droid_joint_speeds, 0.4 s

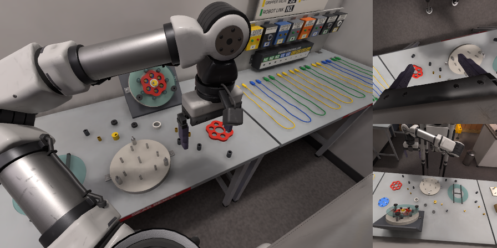R joints -32 112 57 129 52 100 73, 459 -197 252, 0 0 -100, 0 100 0, 110. Torso joints 622. Base. Head -26 45. Camera 244 -36 556, 63 -31 -71, -44 -90 0

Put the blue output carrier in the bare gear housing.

[0.00, 0.00, 0.00, 0.00, 0.00, 0.00, 0.00, 0.00, 0.000, 0.031, -0.105, -0.049, 0.00, 0.00]
